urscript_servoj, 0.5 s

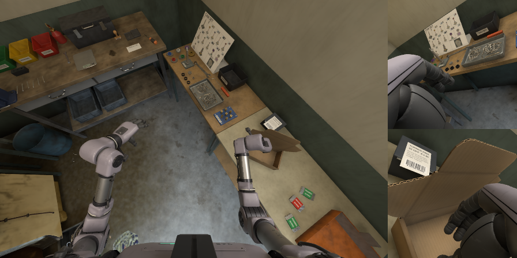R joints 0 2 94 -34 -87 80, 409 -385 155, 0 0 -100, 17 -99 0, 28, tips 15 25 125, 22 68 125, 5 68 125, -13 69 122, -33 70 109. L joints -10 25 134 32 -71 -5, 429 271 309, 19 -8 -98, -89 41 -20, 96, tips 15 12 123, 26 -105 124, 5 -106 125, -16 -106 122, -40 -102 103. Torso joints 684. Base. Head 0 69. Camera 216 0 932, 36 0 -93, 0 -100 0
servoj([-0.0067, 0.0321, 1.6451, -0.6019, -1.5200, 1.3955]) # right
rq_move(181) # right
set_thumb([0.015, 0.025, 0.125]) # right
set_index([0.022, 0.068, 0.125]) # right
set_middle([0.005, 0.068, 0.125]) # right
set_ring([-0.013, 0.069, 0.122]) # right
set_little([-0.033, 0.070, 0.109]) # right
servoj([-0.1828, 0.4277, 2.3428, 0.5601, -1.2384, -0.0869]) # left
rq_move(0) # left
set_thumb([0.015, 0.012, 0.123]) # left
set_index([0.026, -0.105, 0.124]) # left
set_middle([0.005, -0.106, 0.125]) # left
set_ring([-0.016, -0.106, 0.122]) # left
set_little([-0.040, -0.102, 0.103]) # left
set_torso([0.684])
set_base([0.000, 0.000, 0.0000])
set_head([0.0010, 1.2000])

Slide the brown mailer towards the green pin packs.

servoj([0.1658, 0.0195, 1.3528, -0.6098, -1.6496, 1.7629]) # right
set_index([0.023, 0.068, 0.125]) # right
set_little([-0.033, 0.069, 0.109]) # right
servoj([-0.1837, 0.4298, 2.3429, 0.5618, -1.2372, -0.0857]) # left
set_base([0.000, 0.000, -0.0001])
